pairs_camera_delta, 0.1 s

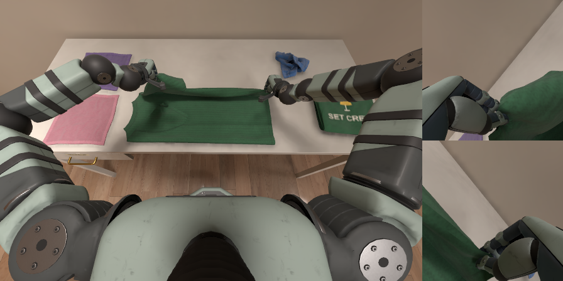R 265 -247 720, 0 7 100, 0 -100 7, 0, tips 12 28 105, 18 40 105, 3 39 106, -10 39 102. L -228 -261 619, -1 8 100, 0 100 -8, 0, tips 14 -32 105, 18 -43 106, 3 -38 106, -10 -38 103. Base. Head 0 66. Camera 1433, 0 -41 -91

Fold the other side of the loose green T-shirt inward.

R: position x=+0 y=+10 z=-3 rotation rx=+1.4 ry=+0.0 rz=+0.0 thumb thumb_x=+6 thumb_y=+39 thumb_z=-22 index index_x=-5 index_y=-23 index_z=-14 middle middle_x=+2 middle_y=-12 middle_z=-8 ring ring_x=+0 ring_y=+0 ring_z=+0 | L: position x=+0 y=+28 z=-6 rotation rx=+1.5 ry=+0.0 rz=+0.0 grip=+1 thumb thumb_x=+5 thumb_y=-39 thumb_z=-24 index index_x=-3 index_y=+23 index_z=-12 middle middle_x=+2 middle_y=+11 middle_z=-7 ring ring_x=+0 ring_y=-1 ring_z=+0 | base forward=+0 left=+0 turn_left=+0.0
